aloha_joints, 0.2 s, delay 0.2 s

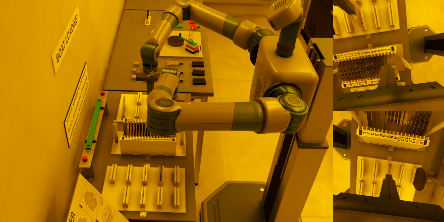R joints 100 40 -108 111 92 -76 -21, 565 -201 100, 0 0 -100, 100 0 0, 0. L joints 98 16 -103 116 92 -77 8, 477 -2 105, 0 0 -100, -100 0 0, 0. Torso joints 683. Base. Camera 476 1219 1191, 1 -77 -63, -100 -2 2
[1.702, 0.283, -1.797, 2.018, 1.598, -1.349, 0.147, 0.00, 1.738, 0.707, -1.889, 1.937, 1.614, -1.330, -0.366, 0.00, 0.683, 0.000, 0.000, 0.000]

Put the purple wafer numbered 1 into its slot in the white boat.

[1.699, 0.282, -1.799, 2.015, 1.597, -1.349, 0.145, 0.08, 1.737, 0.705, -1.889, 1.933, 1.616, -1.330, -0.368, 0.00, 0.683, 0.000, 0.000, 0.000]
